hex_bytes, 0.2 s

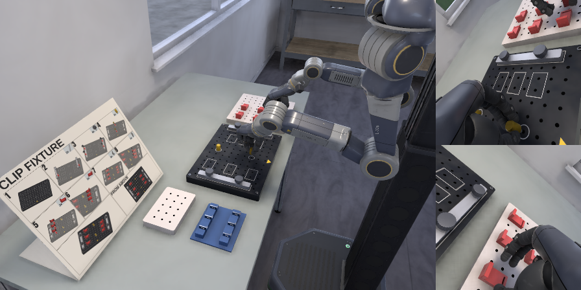R 241 665 1126, 1 100 0, -94 1 35, 31, tips 15 24 124, 24 70 125, 6 70 125, -10 40 66, -21 39 59. L 125 668 887, -2 100 2, 41 3 -91, 7, tips 15 -36 124, 24 -59 125, 6 -57 125, -10 -43 56, -22 -42 50. Base. Camera 709, 1 59 81, 100 -1 0

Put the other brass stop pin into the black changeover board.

800800800800800800AD58008008008008008008008008008008008008008008007FE8018327F37FB80EFFF800800800800800800800800800800800800800800800800800800
